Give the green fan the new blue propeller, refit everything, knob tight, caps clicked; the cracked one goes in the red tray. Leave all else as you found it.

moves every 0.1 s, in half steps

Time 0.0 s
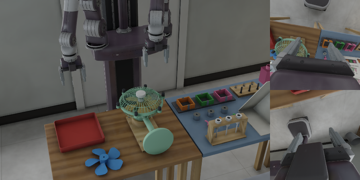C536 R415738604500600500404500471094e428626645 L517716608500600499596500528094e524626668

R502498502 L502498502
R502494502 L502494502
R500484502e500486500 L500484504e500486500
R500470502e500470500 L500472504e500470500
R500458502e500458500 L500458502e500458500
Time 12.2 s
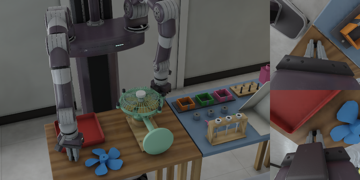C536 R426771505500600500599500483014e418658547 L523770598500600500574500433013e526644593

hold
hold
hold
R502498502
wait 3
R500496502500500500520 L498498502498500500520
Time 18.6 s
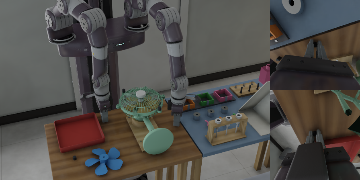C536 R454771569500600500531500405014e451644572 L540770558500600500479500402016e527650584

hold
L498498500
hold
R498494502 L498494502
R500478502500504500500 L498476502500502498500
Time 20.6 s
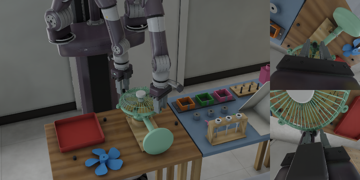C536 R477738582500600500433500426034e454616595 L519737544500600500433500426033e509625585

hold
hold
R500500502500500500466 L498498502500500500466
R502500504
hold
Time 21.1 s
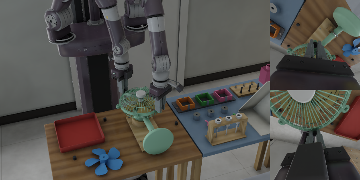C536 R478738582500600500433500426014e454616595 L519737544500600500433500426013e509625585

hold
hold
hold
R500488502 L500488500
R498476502 L500478500
R496466502500498498500 L502468500
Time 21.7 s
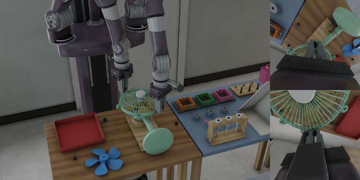C536 R478735582500600500433500426014e454615596 L519736544500600501433500426013e509625586

R490466502500494498500 L510464500
R470486501500488500500 L536490503498502500500
R448506497500482502500 L564514499500504500500
R434544495500472500500 L582546499500504500500
R430576497500466500500 L582574501500506498500
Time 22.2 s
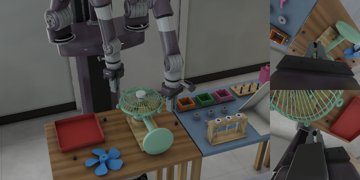C536 R466739581500600500447501415014e449613594 L533739544499600500431500427013e517627586

R440602499500462500500 L564598503498506498500
R456614499498460500500e517602464 L544610503498506498500e522554492
R472614501498462500500 L526612502498506498500
R484606502500466500500e494606496 L514606502500506500500e512558488
R494578502500478498500 L504576502
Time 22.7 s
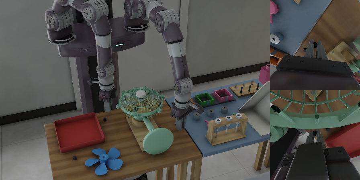C536 R458765581499600501474500403014e452638586 L542764543500600500428500431013e526650580

R496546502498488498500 L498546502
R498518502 L498518500
R498506502e492510506 Le496518508
L498500502
hold
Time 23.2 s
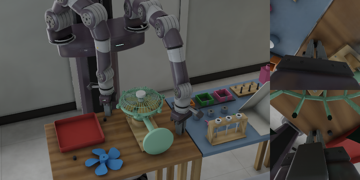C536 R458771581500600500480500402014e451645587 L542770544500600500427500431013e526656580

hold
R498500500500500500528 L498500500500500500540
L498500502500500500540
L498498502500500500537
hold
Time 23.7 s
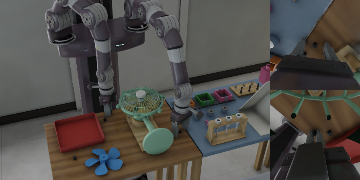C536 R458771581500600500480500402014e451645587 L542771544500600500427500431062e526656580

hold
L498498500
R500498502
hold
L498494502
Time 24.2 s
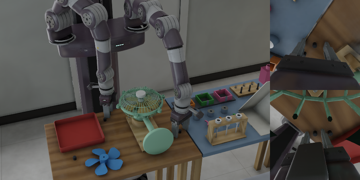C536 R458771581500600500480500402042e451645587 L542771544500600500427500431062e526656580

R498488500e490492508 L498474502500498500500
R498478500500502500500 L498450502500494500500
R498468502500512500500 L492416504500486498500
R496460502500524500500 L484392506500478498500
R496448500500538500500 L470380511500472500500
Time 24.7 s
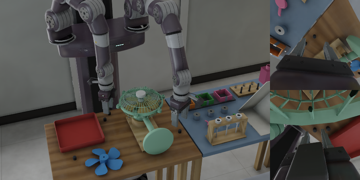C536 R458764581500600500468500405042e448639589 L540752544501600499436500423062e525641582

R496438498500550500500e470448519 L456380519500470500500
R494434496500558500500e468444519 L435392529502470500500e478438516
R490434496500558500500 L417408535502470502500e445412533
R488434494500558502500 L401428542502468500500e437420531
R488432490500560502500 L391444546502468500500
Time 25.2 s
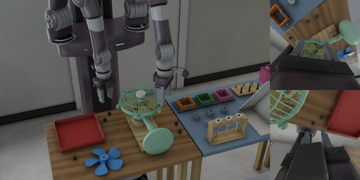C536 R456746579500600499425500434042e441624592 L520728553501600499460500408062e512615590

R484438488500560500500 L385470550502470500500
R482438486500558500500 L389486548500472502500
R480442486502554500500 L413502538502478502500
R480450486502548502500 L444512525502486502500
R482462486500538502500 L472520513
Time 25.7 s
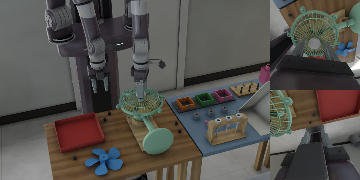C536 R451732576500600500403500477042e432611595 L499727562500600500478500402062e497608594

R486474488500526502500 L492522506
R492486494500514500500 L500514504
hold
L498498502
hold
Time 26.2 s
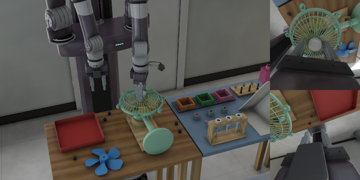C536 R450729574500600500401500486042e430609596 L498730563500600500478500402062e497610593

hold
hold
R502500502
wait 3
L500498502500498500460
L500498502500498500460
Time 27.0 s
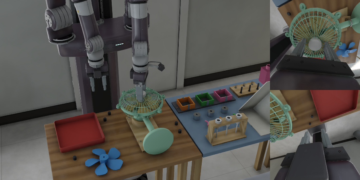C536 R450730574500600500401500486042e430609596 L498730563500600500479500402057e497610593

L500500502500500500460
L500500502500502500490
L500500502500500500490
L500500502500500500490
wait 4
L500488502
L500476502
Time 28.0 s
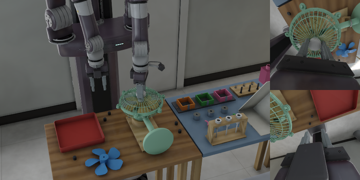C536 R450730574500600500401500486042e430609596 L498729563500600500479500402041e497610593

L504470504
R504498502500506500500 L512472508
R528498497500534500500 L542472519
R554500489500564502500 L573474533
R574502483498586502500 L599478544
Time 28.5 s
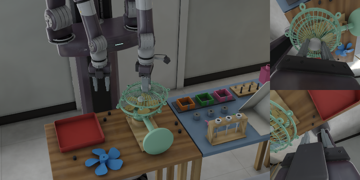C536 R456730573500600500400500509042e434610595 L507722566499600500479500402041e502604599

R582502483498594500500 L611482550
R584500486498598498500 L617484554
R582500485498598498500 L617486554
R582502483498600498500 L617488554
R582502481500600498500 L611488550
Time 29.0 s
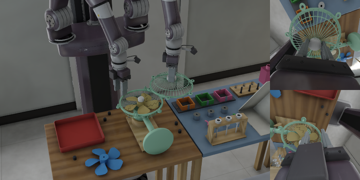C536 R478730568499600500444500583042e445616593 L537719579499600500479499402041e520601608

R582502481500600498500 L593490542500500498500
R582502483498596498500 L569494531
R570502485498586498500 L538496519
R554504487498570498500
R530502493498542498500
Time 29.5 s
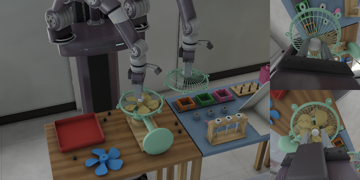C536 R497732564499600500521500598042e456625590 L553717586500600500479500402041e528601613

R510500498500514498500
R500498502500502498500
hold
hold
R498498500
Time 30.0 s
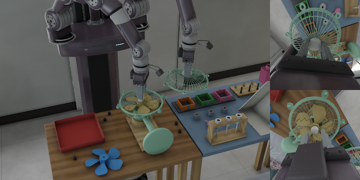C536 R499732563500600500527500596042e457626590 L553717586500600500479500402041e528601613

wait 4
R496498502
hold
R496498502
hold
hold
R498512500
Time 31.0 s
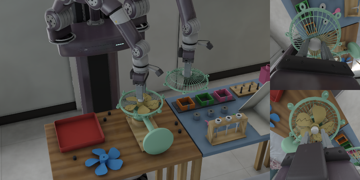C536 R499732563500600500527500596042e457626590 L553717585500600500479500402041e528602613

R498524500
R498528502
R498522502
hold
hold
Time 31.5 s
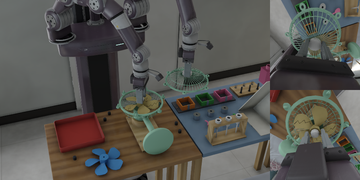C536 R499738563500600500527500596042e458630589 L553718585500600500479500402041e528602613

R498498500
hold
R498498500500498500460
R498498502500482500460
R498498502500462500464
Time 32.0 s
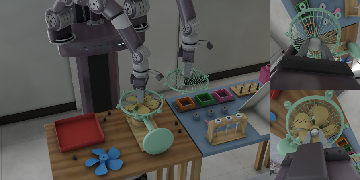C536 R499738563500600500519500598027e458630589 L553717585500600500479500402041e528602613

R496498502500426500500
R496498502500396500500
R496498502500380500500
R496498502502376500500
R496498502502378500500
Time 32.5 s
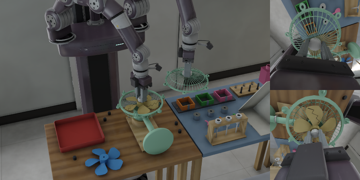C536 R499737564500600500430500571026e458629589 L553717585500600500479500402041e528602613

R496498502502378500500
R496498502502378500500
R496498500502378500500
R496498500500378500500
R496498500500378500500
